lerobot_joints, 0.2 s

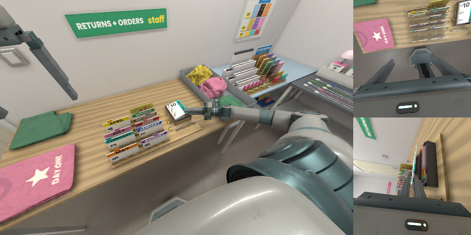R joints 15 69 -43 94 -5 32 -34, 593 -357 892, 62 77 -18, -5 -19 -98, 12. L joints 122 37 -85 112 -56 102 -100, 462 153 1279, 0 0 -100, 0 -100 0, 128. Torso joints 741. Base. Camera 125 -38 1463, 59 -31 -75, -46 -89 0
{"right_j1.pos": 14.6, "right_j2.pos": 68.8, "right_j3.pos": -43.4, "right_j4.pos": 94.4, "right_j5.pos": -4.5, "right_j6.pos": 32.3, "right_j7.pos": -34.1, "right_grip.pos": 10, "left_j1.pos": 122.2, "left_j2.pos": 36.9, "left_j3.pos": -84.6, "left_j4.pos": 112.1, "left_j5.pos": -56.2, "left_j6.pos": 102.1, "left_j7.pos": -99.8, "left_grip.pos": 100, "t1.pos": 740.7, "forward.pos": 0.0, "left.pos": 0.0, "turn_left.pos": 0.0}

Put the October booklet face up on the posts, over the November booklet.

{"right_j1.pos": 8.2, "right_j2.pos": 72.8, "right_j3.pos": -39.6, "right_j4.pos": 99.0, "right_j5.pos": -2.0, "right_j6.pos": 33.1, "right_j7.pos": -39.1, "right_grip.pos": 11, "left_j1.pos": 122.2, "left_j2.pos": 36.9, "left_j3.pos": -84.6, "left_j4.pos": 112.1, "left_j5.pos": -56.2, "left_j6.pos": 102.1, "left_j7.pos": -99.9, "left_grip.pos": 100, "t1.pos": 740.7, "forward.pos": 0.0, "left.pos": -0.1, "turn_left.pos": 0.0}
